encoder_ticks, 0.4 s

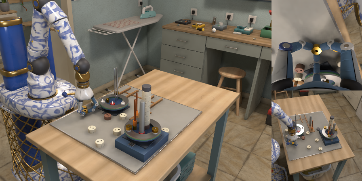R joints -2 13 5 138 -2 29 -104, 355 35 848, -1 0 -100, -39 92 0, 20, tips 0 -19 132, 15 9 132, -16 9 132. Torso joints 486. Base. Camera 1227 -717 1538, -53 72 -45, 80 60 1
2021,2195,2101,3623,2021,2378,863,20,0,-19,132,15,9,132,-16,9,132,486,0,0,2048

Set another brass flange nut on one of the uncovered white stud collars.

1960,2153,2127,3520,2024,2530,1006,6,0,-15,129,9,5,128,-9,6,128,486,0,0,2048
